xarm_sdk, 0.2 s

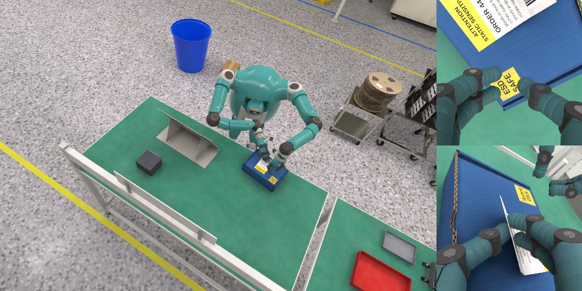R 495 138 100, 82 46 -34, 56 -53 64, 0, tips 0 -5 144, 12 6 145, -12 12 147. L 596 175 141, 0 0 -100, -44 90 0, 16, tips 0 17 146, 12 -16 146, -12 -16 147. Base. Camera 1456 -155 1464, -59 -2 -81, -18 98 10
right.set_servo_cartesian([495.2, 138.3, 100.2, 118.0, -43.8, 99.3])
right.set_gripper_position(0)
right.move_thumb(0.0, -5.1, 144.3)
right.move_index(11.5, 5.5, 145.2)
right.move_middle(-11.5, 11.5, 146.5)
left.set_servo_cartesian([596.1, 174.6, 141.2, 179.9, 0.0, -153.8])
left.set_gripper_position(106)
left.move_thumb(0.0, 17.0, 145.6)
left.move_index(11.5, -15.6, 146.4)
left.move_middle(-11.5, -16.1, 146.6)
base.move(0.0, 0.0, 0.0)

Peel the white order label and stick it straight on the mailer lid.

right.set_servo_cartesian([495.3, 138.5, 100.1, 118.1, -43.9, 98.8])
right.move_thumb(0.0, 0.9, 142.0)
right.move_index(11.5, -1.2, 142.5)
right.move_middle(-11.5, 8.5, 145.2)
left.set_servo_cartesian([576.4, 139.3, 133.0, 179.9, 0.0, -157.2])
left.set_gripper_position(108)
left.move_thumb(0.0, 17.0, 145.9)
left.move_index(11.5, -16.1, 146.9)
left.move_middle(-11.5, -16.5, 146.7)
base.move(0.0, -0.1, 0.0)
